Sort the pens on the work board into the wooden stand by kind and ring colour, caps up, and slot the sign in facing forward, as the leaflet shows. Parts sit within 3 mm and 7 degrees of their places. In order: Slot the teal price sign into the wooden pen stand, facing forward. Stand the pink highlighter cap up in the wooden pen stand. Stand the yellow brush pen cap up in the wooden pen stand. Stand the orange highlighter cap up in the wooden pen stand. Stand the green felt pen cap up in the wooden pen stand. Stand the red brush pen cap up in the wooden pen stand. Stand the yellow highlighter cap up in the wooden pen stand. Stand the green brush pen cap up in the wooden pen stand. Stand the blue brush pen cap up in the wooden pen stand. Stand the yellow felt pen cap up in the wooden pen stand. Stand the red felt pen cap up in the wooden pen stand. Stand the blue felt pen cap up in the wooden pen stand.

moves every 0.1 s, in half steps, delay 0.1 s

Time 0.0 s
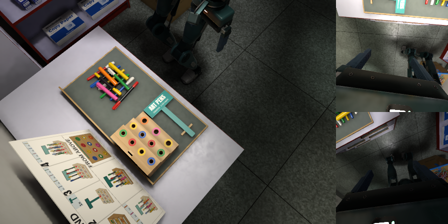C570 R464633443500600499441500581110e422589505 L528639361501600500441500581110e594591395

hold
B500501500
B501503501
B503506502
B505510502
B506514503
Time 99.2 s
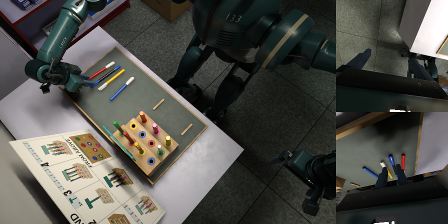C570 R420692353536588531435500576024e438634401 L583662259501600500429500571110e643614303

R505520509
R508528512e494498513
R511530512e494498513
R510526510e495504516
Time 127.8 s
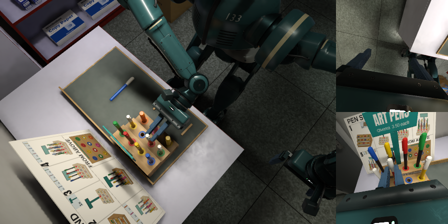C570 R483666288434537435430500571013e477605372 L583662259501600500429500571110e643614303

R500512500
R500510500
R500510500e491514498
R500512500e490516497
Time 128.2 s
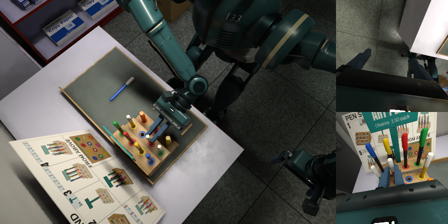C570 R483668288434537435429500571013e477607371 L583662259501600500429500571110e643615303

R500508500e494510498
hold
hold
R500500500500498500511
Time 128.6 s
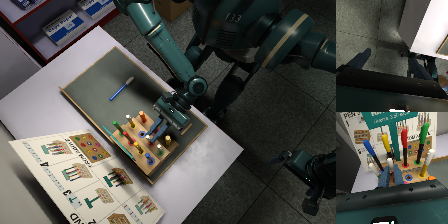C570 R483670288434537435429500571013e476609371 L583662259501600500429500571110e643615303

hold
R500500500500500500500
hold
hold
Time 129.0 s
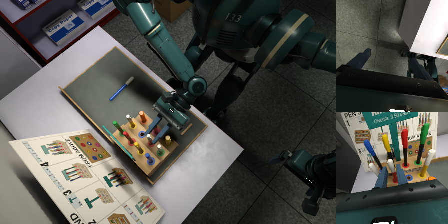C570 R483670288435537434429500570024e476608371 L583662259501600500429500571110e643615303

hold
hold
hold
R508496512
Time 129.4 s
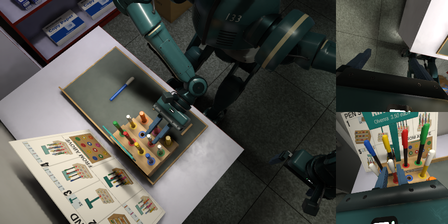C570 R483670288435537434429500570024e476609371 L583662259501600500429500571110e643615303

R516490528501504498500
R520488558505518494500
R518492579511536486500
R507498580517558475500
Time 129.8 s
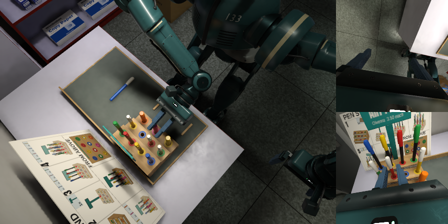C570 R487668298430542442436500577024e477605372 L583662259501600500429500571110e643615303

R496504572519576467500
R490510564514582460500
R486514558510582459500e494514495
R483514556503582458500e489496507
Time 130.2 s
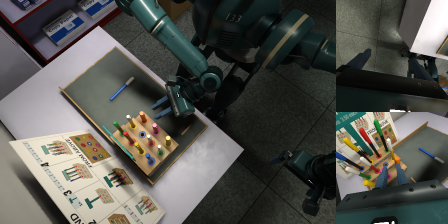C570 R485669313426566489487501599024e477609370 L583662259501600500429500571110e643615303

R483512553494582459500e473496517
R480514551489582460500e443514526
R477516548485582462500e422524540
R474516548478580467500
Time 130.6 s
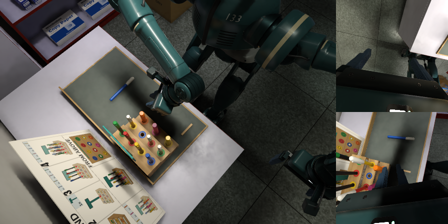C570 R480673326461588526555500584024e465611376 L583662259501600500429500571110e643614303

R474516548471580472500
R474518548466582475500
R472518547465582480500
R471518546463582485500
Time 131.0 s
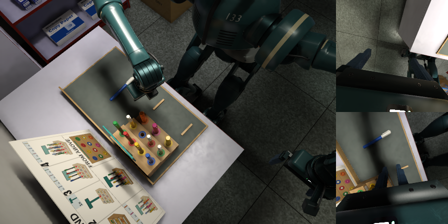C570 R474677336494599515593500536024e446613396 L583662259501600500429500571110e643615303

R471518546459580493500
R471520546459580500500
R469520547459582506500
R467524550463580511500e486496594
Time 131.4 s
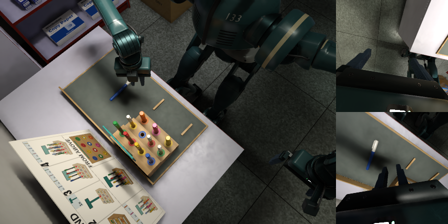C570 R467681347495599485597501474024e436615421 L583662259501600500429500571110e643615303

R466528552466572514500
R465534549474556513500
R468538543485538509500
R477534525495518506500
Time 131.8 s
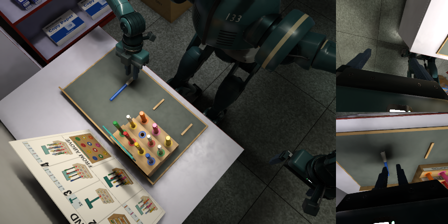C570 R460688357477593471577499436024e434617435 L583662260501600500429500571110e643615303

R487524510
R493512502
R497504500
hold
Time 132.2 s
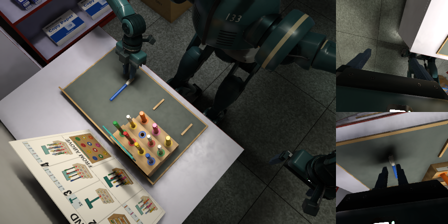C570 R458692359475593471576500435024e434619436 L583662259501600500429500571110e643615303

hold
hold
R497510495500502500500
R495520491
R493526489
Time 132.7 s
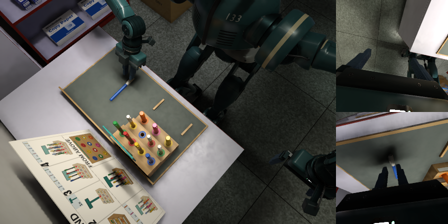C570 R457695357475593472575500434024e433620434 L583662259501600500429500571110e643615303

R492528491e499506486
R493526492
R495520493
R495516496
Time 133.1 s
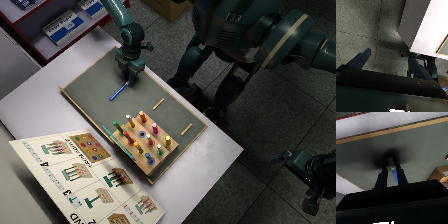C570 R456699356475593472575500434024e433622431 L583662259501600500429500571110e643615303

R497510497
hold
R500502500
hold
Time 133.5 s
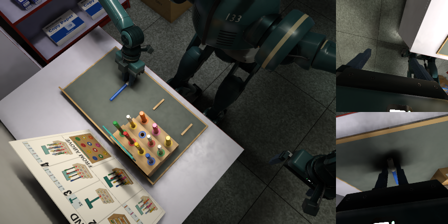C570 R455701355475593472575500434024e433623431 L583662259501600500429500571110e643615303

R500500500
R500498500500502500476
hold
hold
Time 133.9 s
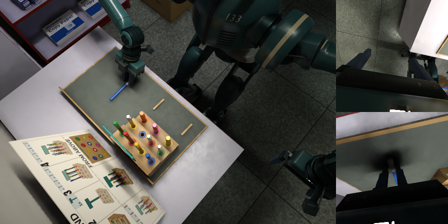C570 R455701355475593472575500433014e433623431 L583662259501600500429500571110e643615303

hold
R501498498
R501484498
R503464497500496500500
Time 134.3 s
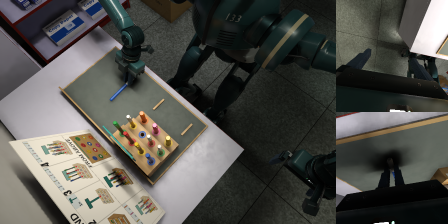C570 R455699355475593472575500433013e433622431 L583662259501600500429500571110e643615303

R512432492500482500500
R522408482500462500500e512458523
R533408472501436498500e512464520
R540420466500414497500e506482518
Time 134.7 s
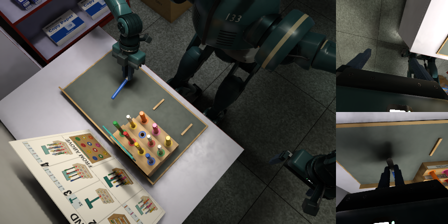C570 R460682352484593467591500458013e435615435 L583662259501600500429500571110e643615303

R546434462498406499500
R545442460500404500500
R545448454512404502500
R539452452522408508500
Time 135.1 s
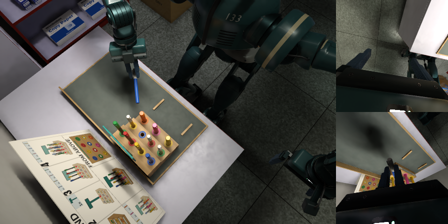C570 R471667341511595471593500537013e436614429 L583662260501600500429500571110e643615303

R532458451533412519500
R523462452539418531500e557456363
R516464451537422540500e576452371
R510466449532424546500
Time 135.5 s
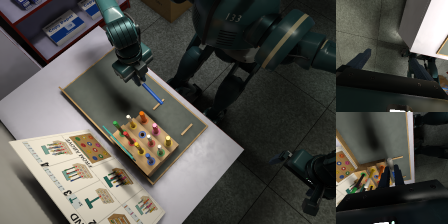C570 R476658330494600503554501584013e447606401 L583663259501600500429500571110e643615303

R506466448524424553500
R500468446517424555500
R496470445509424559500
R494470444501424560500
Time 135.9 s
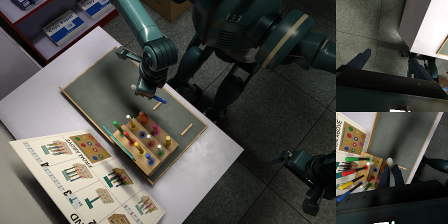C570 R477652320456590502506501600013e464599385 L583662259501600500429500571110e643615303

R492472442492422558500e534466502
R491478438483424556500
R490488433474430554500
R491500428469436552500
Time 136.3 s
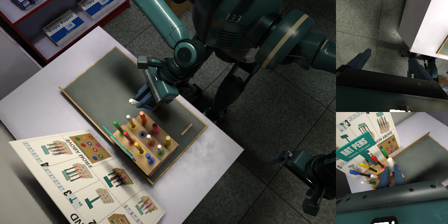C570 R475647306431561460450501587013e469593386 L583662260501600500429500571110e643615303

R494526441471452539500
R497550459480468525500
R499548479488484511500
R501532493
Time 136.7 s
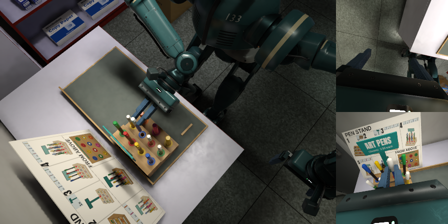C570 R474655296434537434429500571013e469597383 L583662259501600500429500571110e643615303

R500516500
R500508500
hold
hold
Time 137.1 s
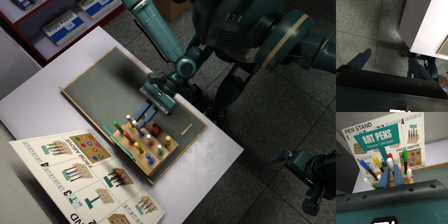C570 R474657296435537434429501571013e469598382 L583662259501600500429500571110e643615303

hold
R499502502
R500506503
R500510503
R502512501
R502512501
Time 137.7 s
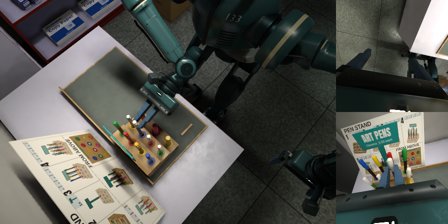C570 R474659297434537434429501571013e469599382 L583662259501600500429500571110e643615303

R500512500
R500512500
R500512500
R500510500
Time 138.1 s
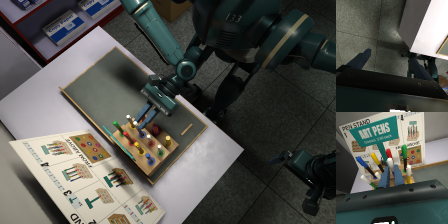C570 R475661297434537434429501571013e469601380 L583662259501600500429500571110e643615303

R500510500
R500510500
R500512500
R500514500
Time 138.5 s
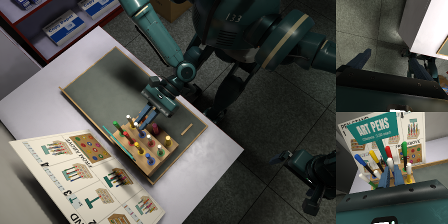C570 R475664297435537434429501571013e468602380 L583662259501600500429500571110e643615303

R500512500
R500510500
R499510502
R499512502
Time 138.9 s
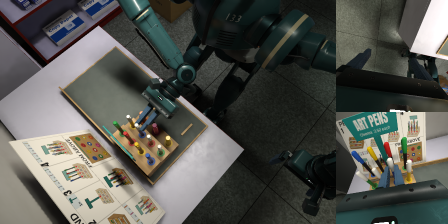C570 R475666297435537434429501571013e469603379 L583662259501600500429500571110e643615303

R500512500
R500512500
R500510500
R500510500
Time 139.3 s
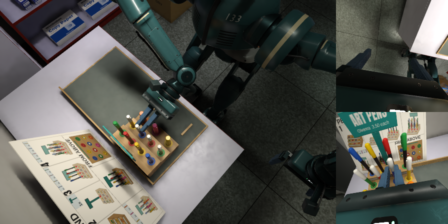C570 R475669297435537434429501571013e469605377 L583662259501600500429500571110e643615303

R500510500
hold
hold
R499502502500500500511
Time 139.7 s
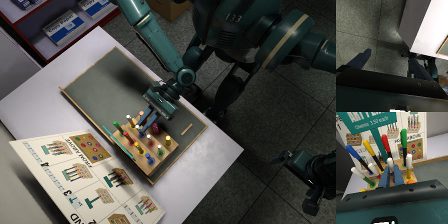C570 R475670297435537434429501571013e469605377 L583662259501600500429500571110e643615303

hold
R498500499
hold
hold
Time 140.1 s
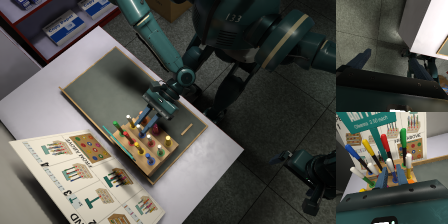C570 R474670297434537434429501571024e469605377 L583662259501600500429500571110e643615303

hold
hold
R509494508
R519488518
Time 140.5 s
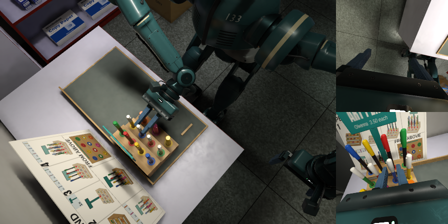C570 R476669298435537434429501571024e469605377 L583662259501600500429500571110e643615303

R534476535
R548464549
R553448553
R551438551
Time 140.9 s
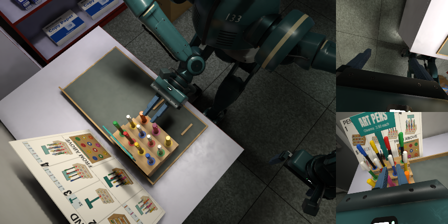C570 R486660308435537434429501571024e471598380 L583662259501600500429500571110e643615303

R541442541
R530450529
R519466518
R511480512
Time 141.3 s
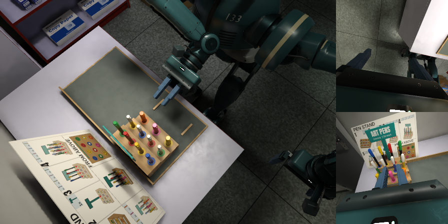C570 R492651314435537434429501571024e474592385 L583662259501600500429500571110e643615303

hold
R502496501
hold
hold
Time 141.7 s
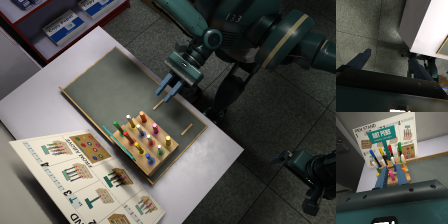C570 R493650315435537434429501571024e474591385 L583662259501600500429500571110e643615303

hold
hold
hold
hold
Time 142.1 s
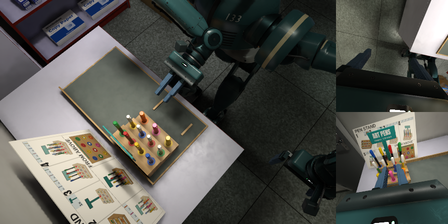C570 R493650315435537434429501571024e474591385 L583662259501600500429500571110e643615303

hold
hold
hold
hold
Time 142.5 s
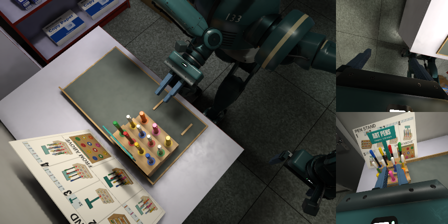C570 R493650315435537434429501571024e474591385 L583662259501600500429500571110e643615303

done
